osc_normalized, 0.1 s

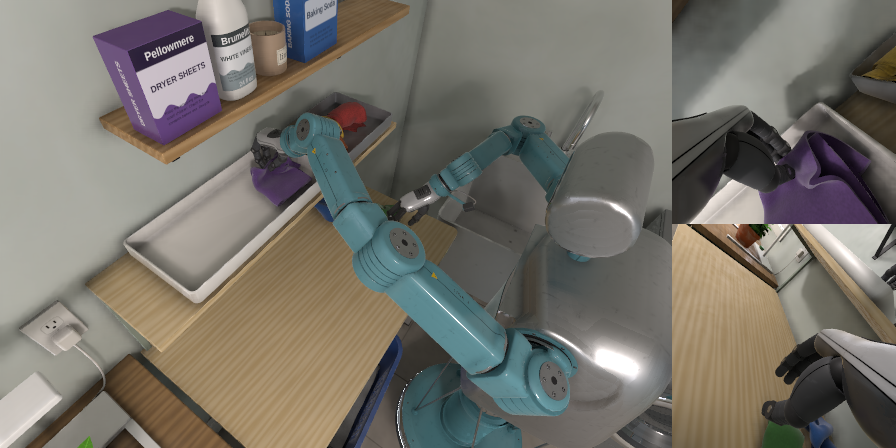R 444 -104 1013, 17 5 -98, 65 74 16, 35, tips 15 22 124, 21 72 126, 4 72 126. L 740 98 1217, 27 0 -96, -96 0 -27, 2, tips 10 -40 123, 20 -56 125, 4 -59 126. Base. Camera 229 590 1787, 36 -56 -75, -82 -57 3

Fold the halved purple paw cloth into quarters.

[0.000, 0.000, 0.000, 0.000, 0.000, 0.000, 0.28, 0.000, 0.000, 0.000, 0.000, 0.000, 0.000, 0.000, 0.000, 0.000, 0.022, 0.000, -0.010, 0.003, 0.016, -0.001, 1.00, 0.000, 0.000, 0.000, 0.000, 0.000, 0.000, 0.000, 0.000, 0.000, 0.000, 0.000, 0.000]
